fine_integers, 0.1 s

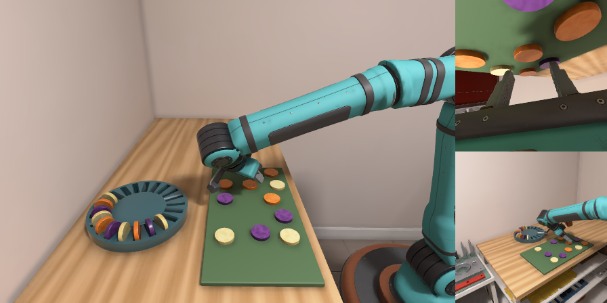R 653 -124 52, -44 -55 -71, 79 -62 0, 58. Base. Camera 757 515 455, -5 -89 -45, -100 5 1
65302,-12420,5198,23651,11529,-9785,5751,0,0,0

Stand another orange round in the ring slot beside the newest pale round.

65398,-12353,3747,23037,11285,-10554,5751,0,-3,0
